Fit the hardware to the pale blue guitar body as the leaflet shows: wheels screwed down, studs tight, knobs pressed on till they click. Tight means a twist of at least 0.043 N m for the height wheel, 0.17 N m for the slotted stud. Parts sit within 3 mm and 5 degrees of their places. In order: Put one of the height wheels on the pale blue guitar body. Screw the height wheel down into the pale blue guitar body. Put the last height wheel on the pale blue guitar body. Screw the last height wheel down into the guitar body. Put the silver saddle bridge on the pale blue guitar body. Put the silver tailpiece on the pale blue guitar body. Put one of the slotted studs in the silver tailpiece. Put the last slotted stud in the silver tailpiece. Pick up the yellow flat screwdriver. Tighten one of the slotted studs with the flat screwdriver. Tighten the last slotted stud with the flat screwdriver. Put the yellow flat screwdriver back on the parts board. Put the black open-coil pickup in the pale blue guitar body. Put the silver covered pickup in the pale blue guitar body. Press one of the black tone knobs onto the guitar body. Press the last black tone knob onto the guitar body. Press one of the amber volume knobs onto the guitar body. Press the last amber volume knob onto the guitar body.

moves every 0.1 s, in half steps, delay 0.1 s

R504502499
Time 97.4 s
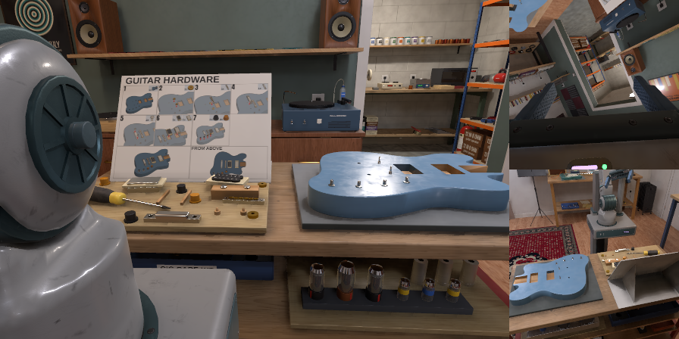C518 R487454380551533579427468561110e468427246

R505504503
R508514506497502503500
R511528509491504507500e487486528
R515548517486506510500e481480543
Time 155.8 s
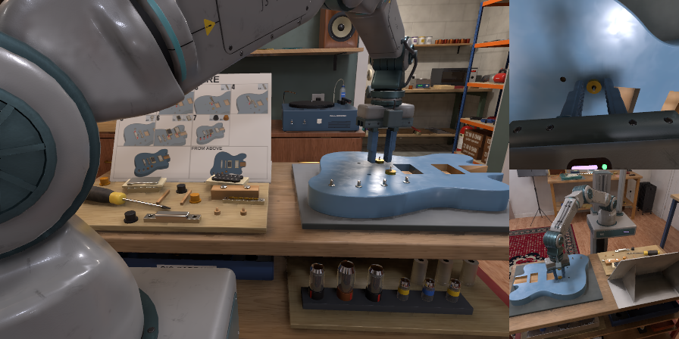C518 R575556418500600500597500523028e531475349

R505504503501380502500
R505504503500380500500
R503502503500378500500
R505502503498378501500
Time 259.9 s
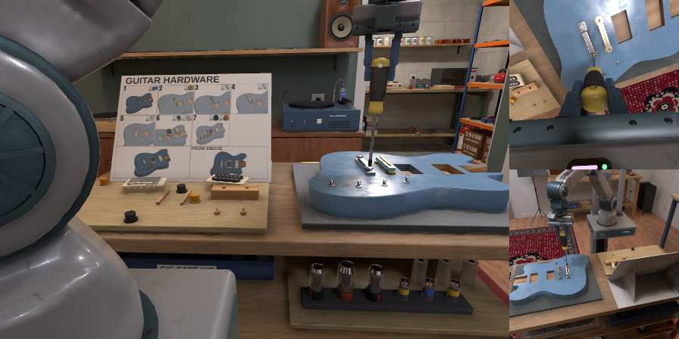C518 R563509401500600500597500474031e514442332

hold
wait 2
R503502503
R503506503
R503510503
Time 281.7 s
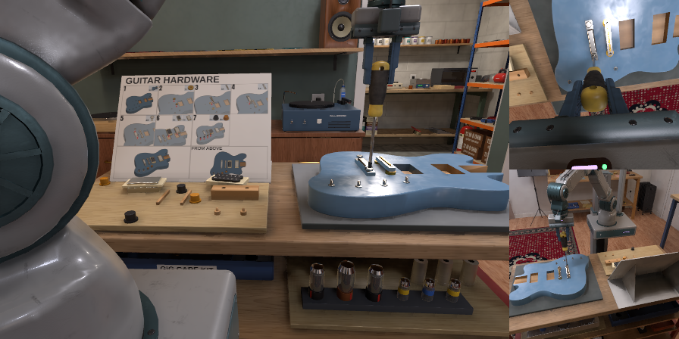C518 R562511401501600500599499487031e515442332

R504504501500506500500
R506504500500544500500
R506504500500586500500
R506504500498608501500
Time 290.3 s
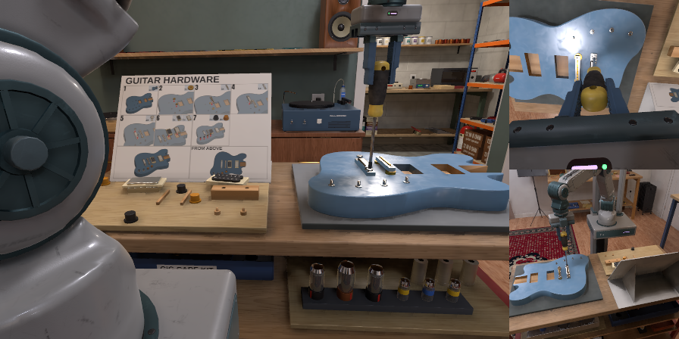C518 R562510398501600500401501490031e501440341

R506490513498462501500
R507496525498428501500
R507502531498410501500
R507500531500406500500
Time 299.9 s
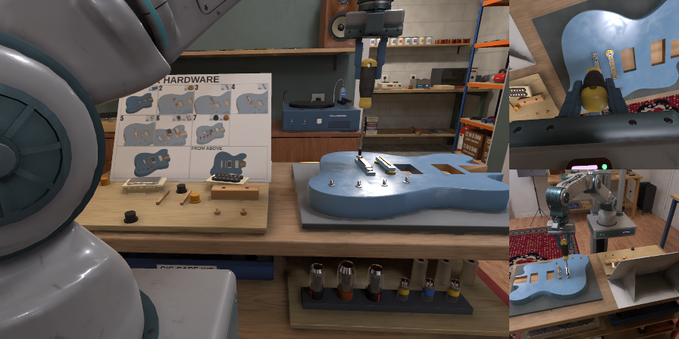C518 R564509421499600500597500476031e519461350

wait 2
R505502505
hold
R505506505
R505508505
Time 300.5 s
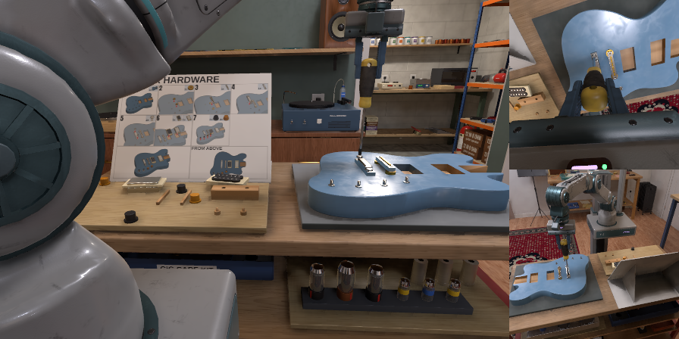C518 R564509421499600500597500476031e519461350

R505508505
hold
hold
R505504503500546500500
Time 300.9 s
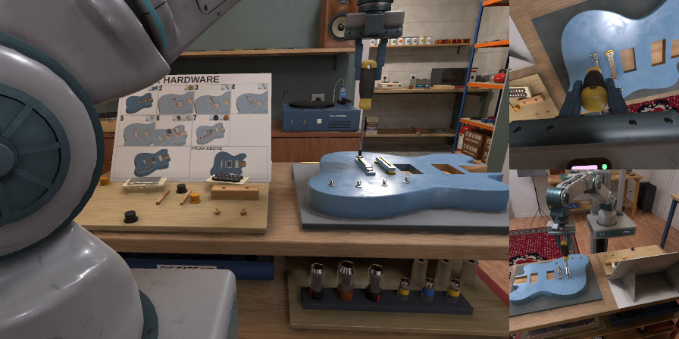C518 R564510421500600500597500476031e519461350

R507504502500590500500
R508504500500610500500
R507504502498612501500
R506504500498612501500
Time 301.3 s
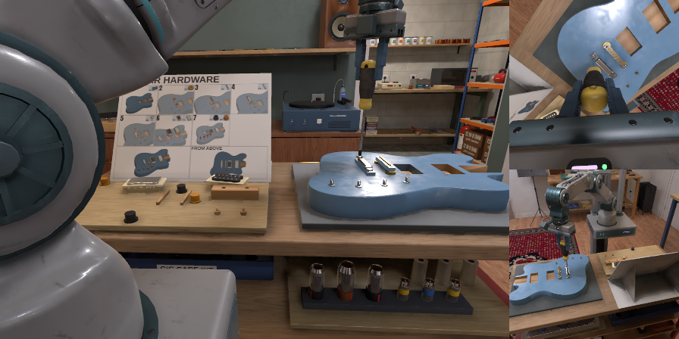C518 R565510420500600500566500424031e518460350

R504504501500612500500
R504504499500612500500e461460494
R504504499500610500500
R502504501500610500500
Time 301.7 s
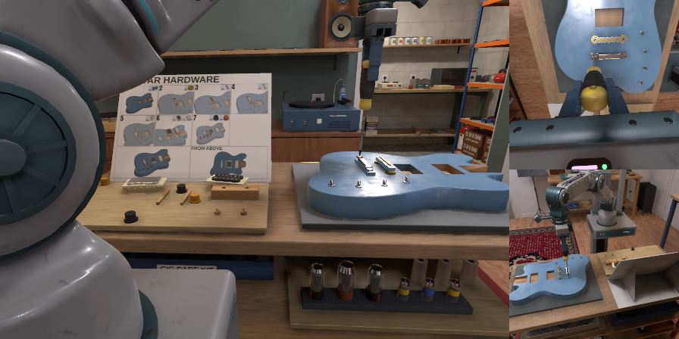C518 R565510420500600500490500401031e515459351

R502504501500612500500
R501504502500612500500
R501504502500612500500
R501504504500612500500
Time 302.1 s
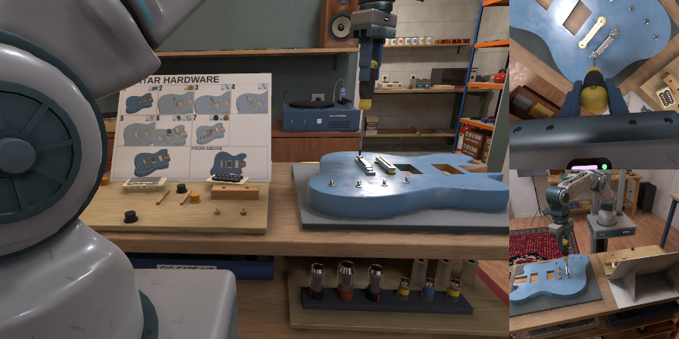C518 R564510419500600500421501439031e513457352

R501504504500610500500
R502504506500610500500
R500504506500604500500
R502500506500564500500
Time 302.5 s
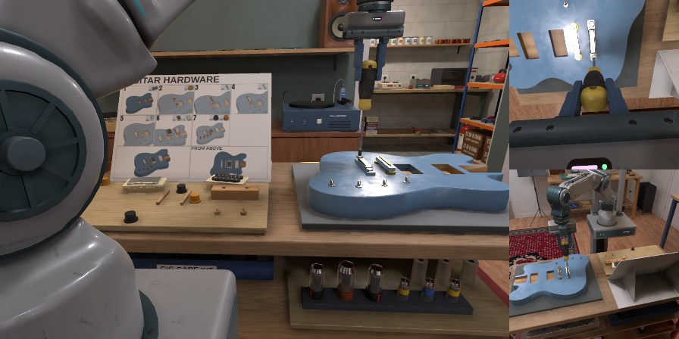C518 R563510419500600500401500514031e509457354

R504496505500516500500
R505494505500480500500
R507492504500458500500
R507496502500428500500
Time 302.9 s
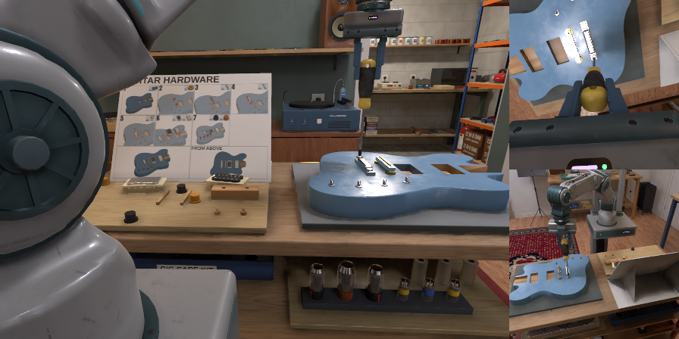C518 R563509419501600500402501522031e509457355

R507500504500398500500
R509502504500384500500
R509500504501382502500
R510500506501380502500
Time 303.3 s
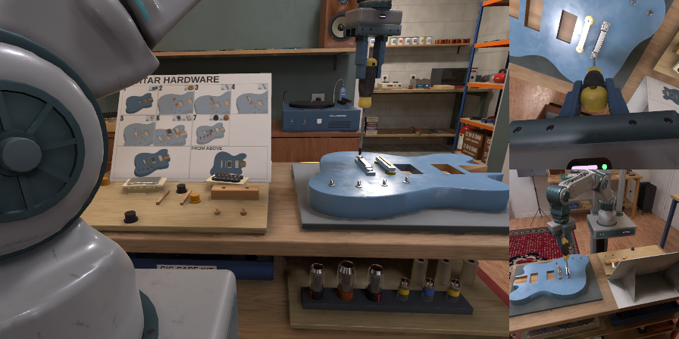C518 R564509419501600500413501451031e511457353

R508502508500380500500
R508502508500380500500
R507500509500380500500
R507500509500380500500
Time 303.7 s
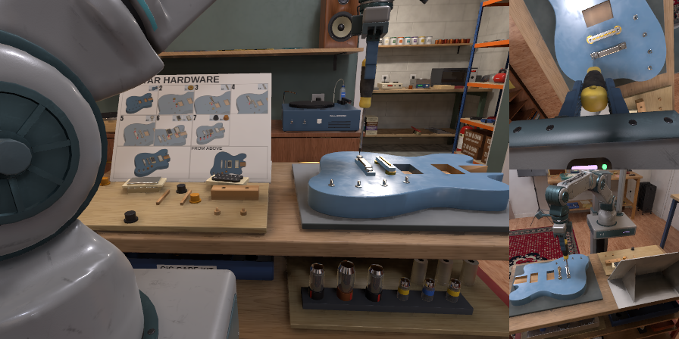C518 R565509420500600500481500402031e514458352

R505500509500382500500
R505500509500382500500
R504502507498380501500
R502502508498380501500
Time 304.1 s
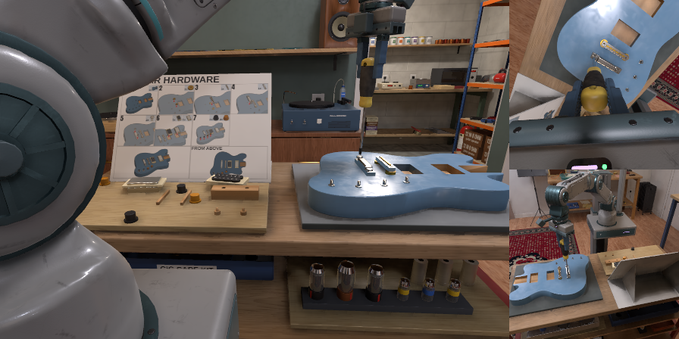C518 R565509421500600500563500422031e517460351

R500502508501388502500
R502500506501428502500
hold
hold
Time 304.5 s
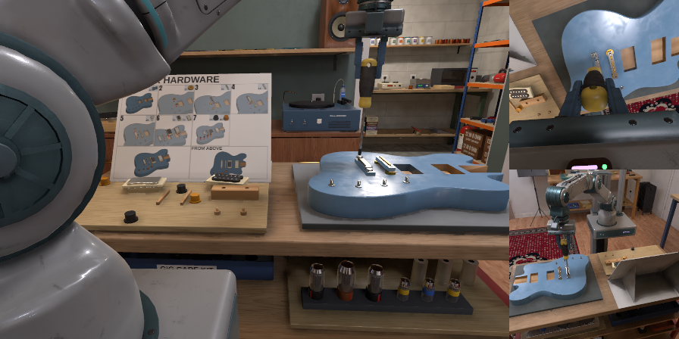C518 R564509421499600500597501476031e519461350

R505502505500500500500
hold
hold
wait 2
R507506504
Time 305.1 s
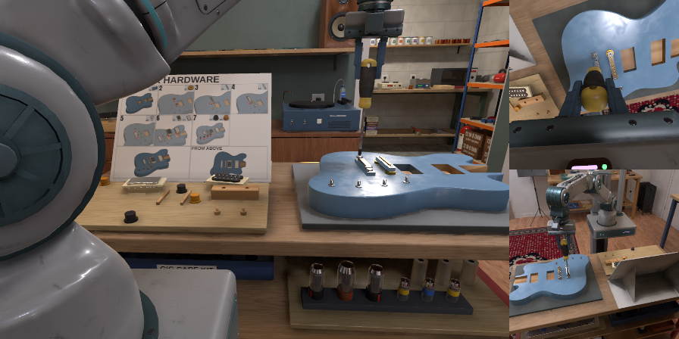C518 R564509421500600500597500476031e519461350

R505508505
R505508503
hold
hold
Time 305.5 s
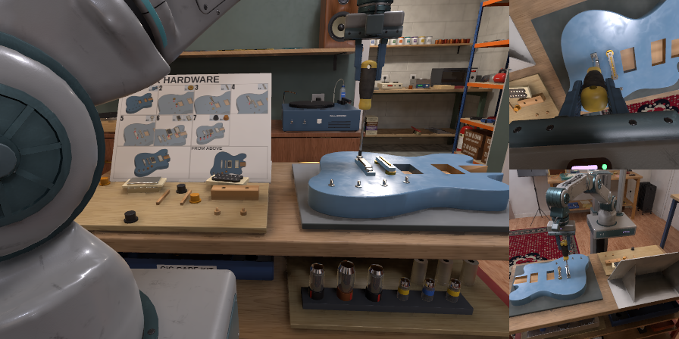C518 R564510421500600500597500476031e519461350

R505504505
R505504505500506500500
R507504504500544500500
R509504502500586500500
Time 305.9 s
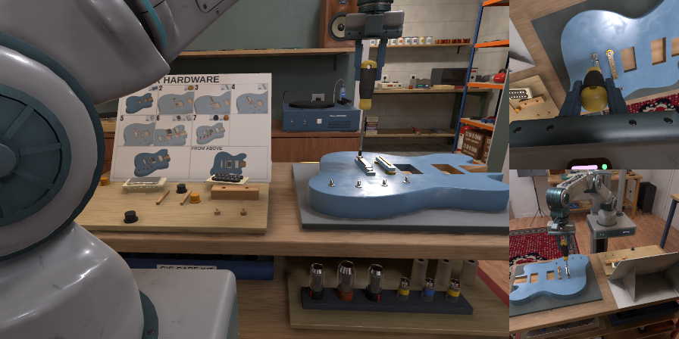C518 R564510421500600500596500471031e519460350

R509504502500608500500e468466497
R507504502500612500500e465464495
R506504500500612500500
R506504500500612500500
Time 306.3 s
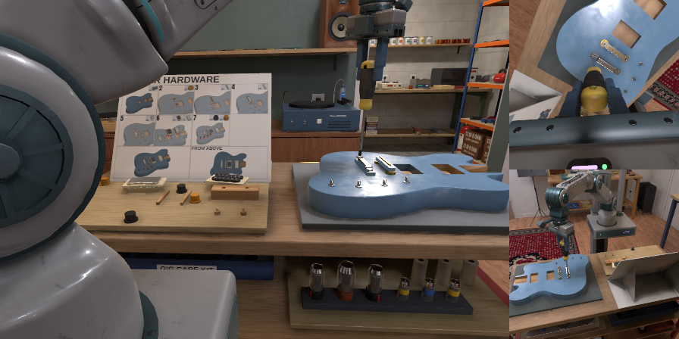C518 R565510420500600500549500413031e518460350

R504504501500612500500
R502504501500612500500
R502504501500612500500
R502504501500612500500
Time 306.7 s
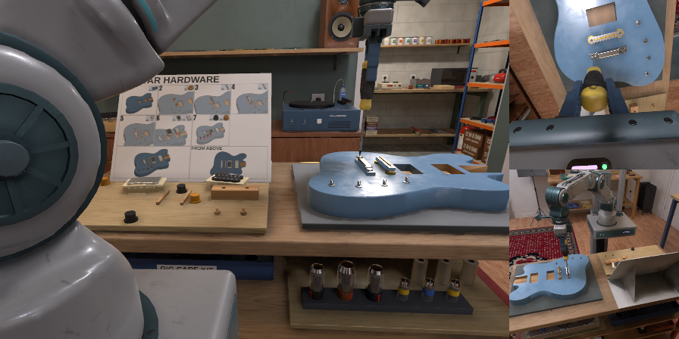C518 R565510419500600501471501404031e515458351

R503504503500612500500
R501504504500612500500
R501504504500612500500
R501504504499612498500
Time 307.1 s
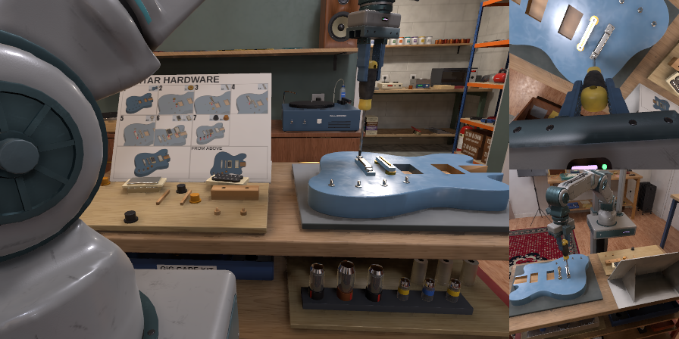C518 R564510419500600500410500456031e512458353

R502504506499612498500
R502504506499604498500
R504500505500562500500
R505496505500516500500
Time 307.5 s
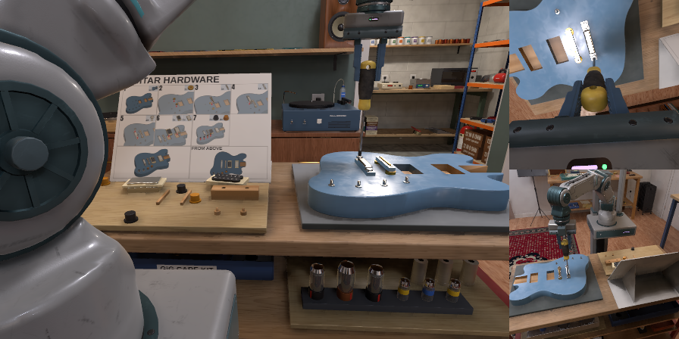C518 R563510419500600500404500529031e509458355

R505494505500482500500
R505492505499460498500
R507496502500426500500
R509500504500398500500
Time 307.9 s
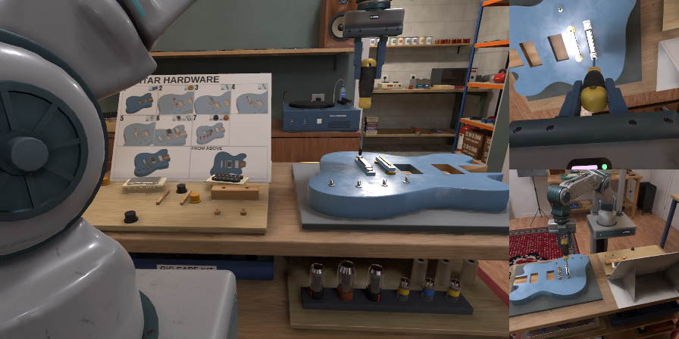C518 R563509419501600500401501512031e509458355

R509502504500384500500
R507500504501380502500
R508500506501380502500
R510502507501380502500
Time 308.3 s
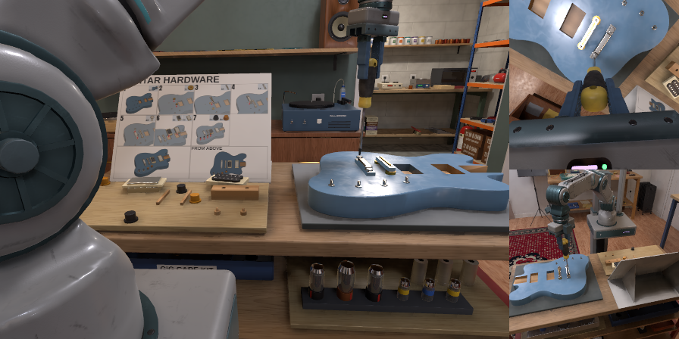C518 R564509419500600500425500434031e512458353

R508502508500380500500
R507500509500382500500
R507500509500382500500
R507500509500380500500
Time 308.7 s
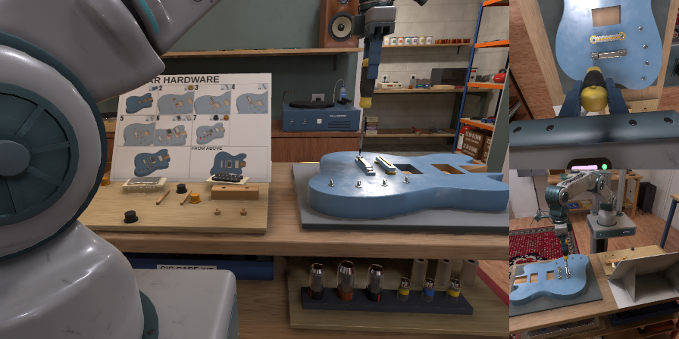C518 R565509420500600500502500400031e515459352

R505500509500380500500
R502502508501380502500
R500504508499380502500
R502502508500388500500
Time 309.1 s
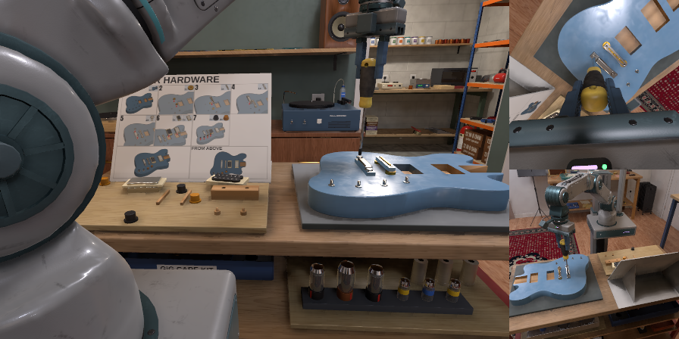C518 R565509421499600500578501438031e518461351

R504500507500430500500
R503498503500474500500
hold
R505500505500498500500
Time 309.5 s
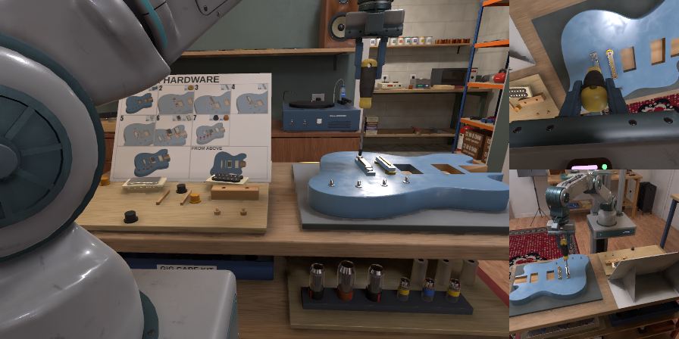C518 R564509421500600500597500476031e519461350

hold
hold
R504502505
hold
R505506505
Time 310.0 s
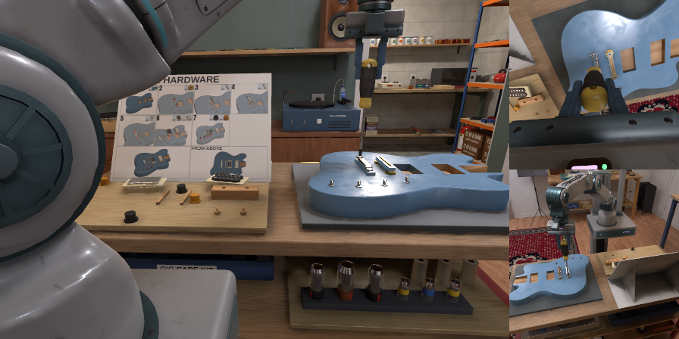C518 R564509421500600500597500476031e519461350

R505508503
R505508503
hold
hold
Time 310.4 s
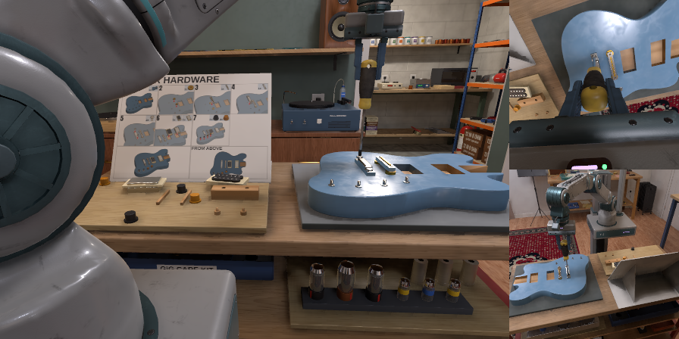C518 R564509421500600500597500476031e519461350

R505502505
R505498505
hold
hold
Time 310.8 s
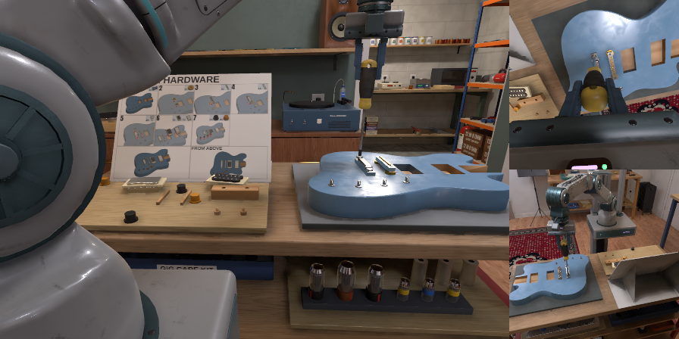C518 R564509421500600500597500476031e519461350

hold
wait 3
R505506503
R505510503
hold
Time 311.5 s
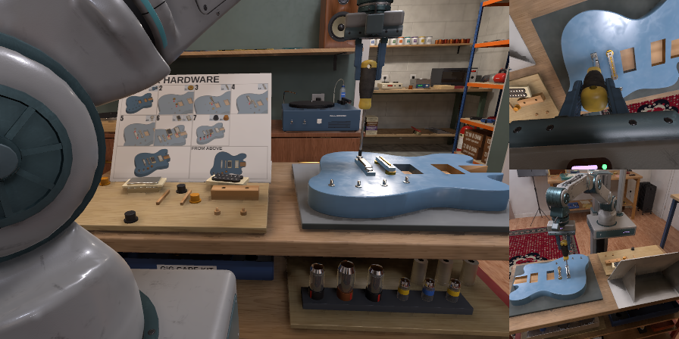C518 R564510421500600500597500476031e519461350

hold
hold
R505504503500546500500e476466494
R507504502500590500500
R509504502500610500500
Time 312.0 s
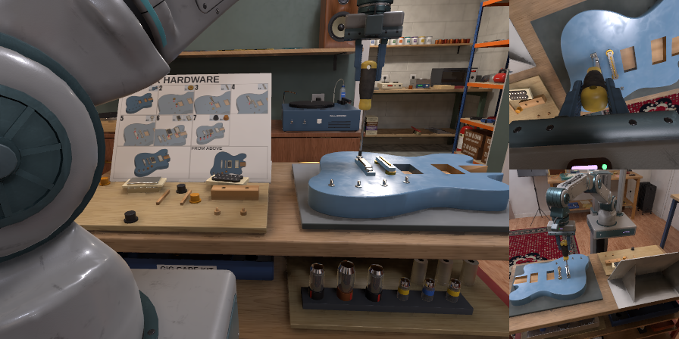C518 R564510421500600500594500465031e519460350

R509504502500612500500
R506504500500612500500
R506504500500612500500
R504504501500612500500
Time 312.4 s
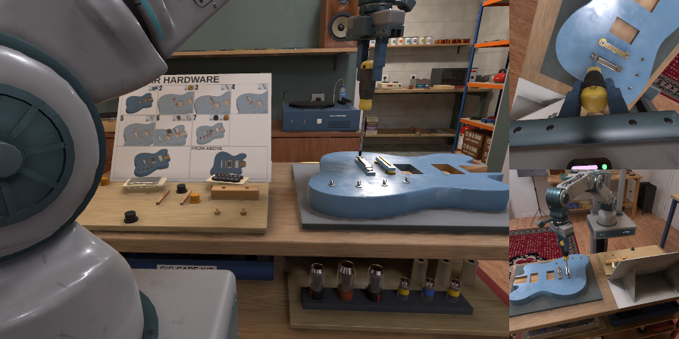C518 R565510420500600500540500408031e517459351

R504504501500610500500
R502504499500610500500
R502504501500612500500
R501504502500612500500
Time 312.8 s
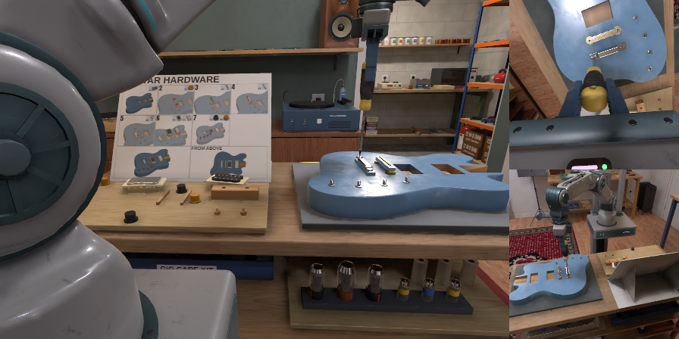C518 R565510419500600500461500408031e514458352

R501504502500612500500
R501504504500612500500
R501504504500612500500
R502504506500612500500
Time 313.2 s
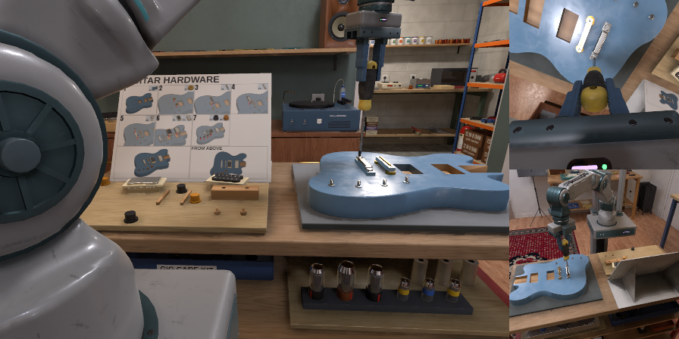C518 R564510419500600500406500465031e511457353

R502504506500602500500
R504500505500562500500
R504496505499516498500
R505494505499482498500
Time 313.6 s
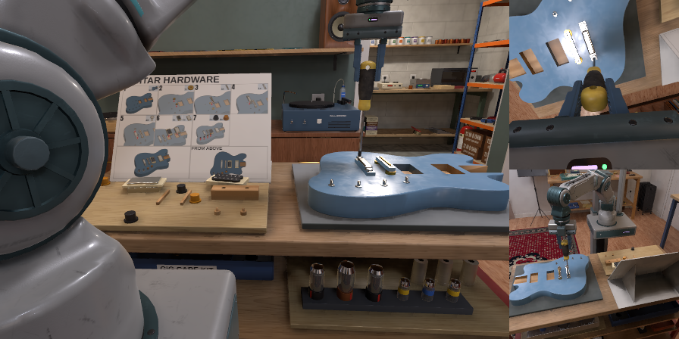C518 R563510419500600500405500531031e508458355

R507492502500460500500
R509498502500426500500
R509500504500398500500
R507500504501384502500
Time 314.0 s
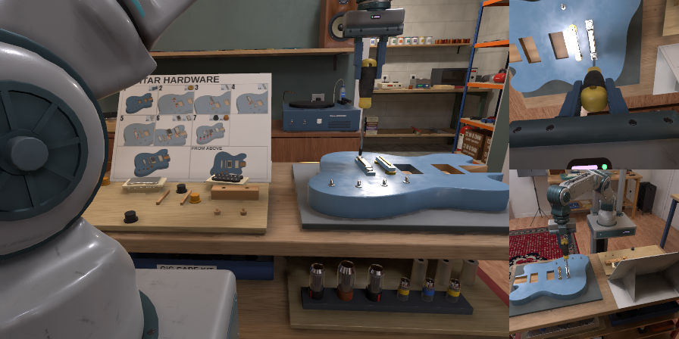C518 R564509419501600500400501502031e509457354

R507500504501382502500
R508502506501380502500
R508500508500380500500
R508502508500380500500
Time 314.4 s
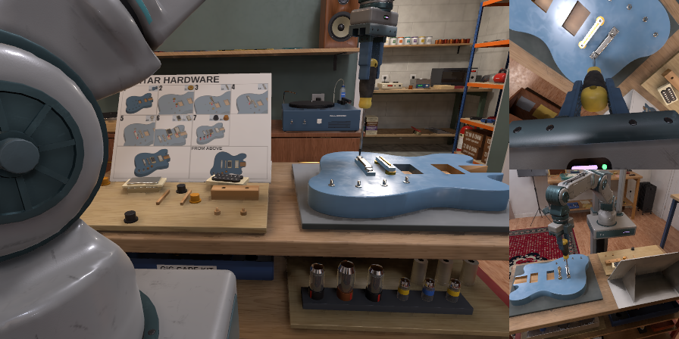C518 R564509419500600501433500426031e512458352

R508502508500380500500
R507500509500380500500
R505500509500382500500
R503500510500382500500
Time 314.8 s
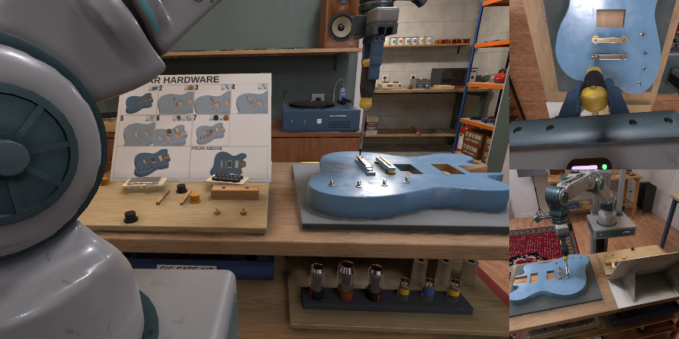C518 R565509420500600500514500401031e516459351

R502502508501380502500
R502502508499380502500
R502502508498388501500
R504502507500428500500
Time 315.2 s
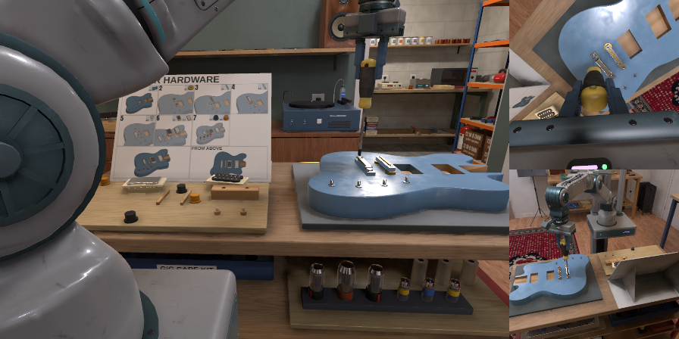C518 R564509421499600500584501447031e518461351

R504500505
R505500503500496500500
hold
hold
